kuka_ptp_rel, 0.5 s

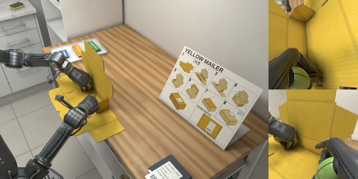R joints 2 29 -5 119 61 -58 13, 433 -132 940, 7 65 -76, 94 22 27, 72, tips 15 -12 123, 16 107 123, 7 43 74, -10 40 66, -21 39 60. L joints 42 24 -55 101 32 -71 -15, 510 53 878, 33 27 -91, -45 89 10, 0, tips 15 -33 126, 21 -46 124, 4 -52 124, -12 -47 122, -25 -48 108. Torso joints 461. Base. Camera 150 -977 1761, 42 64 -65, 83 -55 0

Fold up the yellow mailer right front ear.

R: PTP_REL {A1 -5.97, A2 8.93, A3 5.49, A4 6.06, A5 5.96, A6 0.33, A7 -10.77}
R: GRIP(71.4)
R: SET_index({index_x 0.0, index_y -1.7, index_z 0.9})
L: PTP_REL {A1 0.01, A2 0.00, A3 0.01, A4 -0.07, A5 0.04, A6 0.04, A7 -0.04}
L: GRIP(0.0)
